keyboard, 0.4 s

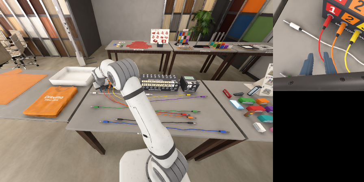R -302 552 610, -16 95 28, 86 0 51, 24. Base. Camera 1490, 0 68 74, 100 0 0

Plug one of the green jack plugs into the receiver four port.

> a11 f3 s35 q16
